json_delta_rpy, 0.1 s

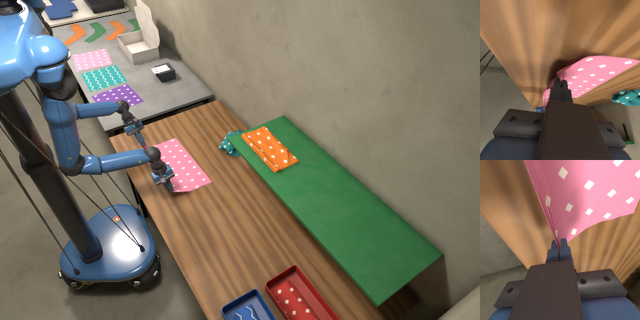R 356 -293 72, 16 -20 -97, 99 3 16, 6. L 357 77 73, 17 -56 -81, 99 10 13, 2. Base. Camera 82 -1344 1348, 38 59 -72, 85 -52 2

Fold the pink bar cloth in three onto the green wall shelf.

{"right": {"position": {"x": -10.8, "y": 0.1, "z": -6.2}, "rotation": {"roll": -0.7, "pitch": 0.6, "yaw": -0.3}, "grip": 0.00}, "left": {"position": {"x": -10.9, "y": 0.5, "z": -6.8}, "rotation": {"roll": 0.0, "pitch": 0.6, "yaw": -0.7}, "grip": 0.00}}
